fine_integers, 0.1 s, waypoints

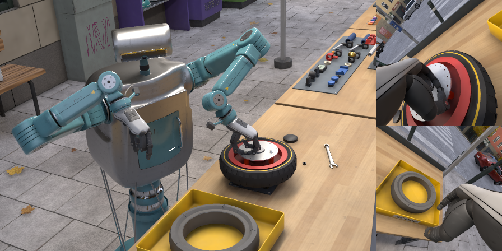R 447 -259 271, 0 0 -100, 100 -1 0, 32, tips 16 15 124, 15 79 126, 6 44 74. L 486 131 114, 0 0 -100, -78 -63 0, 2, tips 18 -33 106, 18 -57 107, 6 -44 71. Base. Camera 1645 -962 1020, -72 53 -44, 62 78 -8
44717,-25932,27136,-22304,-22119,-37,3161,1573,1465,12448,1528,7892,12567,610,4360,7423,48579,13080,11448,-28365,13480,9,236,1805,-3317,10586,1847,-5744,10725,594,-4363,7110,0,0,0

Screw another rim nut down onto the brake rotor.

44771,-25918,27119,-22314,-22129,-29,3067,1582,1487,12401,1531,7888,12569,608,4358,7258,48738,13101,11350,-24071,20224,-14,0,1771,-3580,10464,1947,-5343,10627,594,-4362,6813,14,0,-4
